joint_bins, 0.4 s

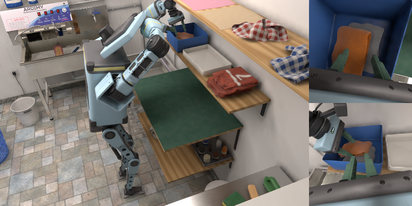R joints 140 2 -92 93 -112 73 83, 470 130 1382, 85 27 -45, 30 -95 0, 21. L joints 119 34 -77 69 102 -94 -53, 568 207 1316, 27 -31 -91, -96 0 -28, 57. Torso joints 510. Base. Camera -72 -1412 2092, 19 75 -64, 96 -29 -5

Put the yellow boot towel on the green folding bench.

129 128 128 128 128 128 128 48 131 142 129 157 112 152 133 132 127 128 128 128
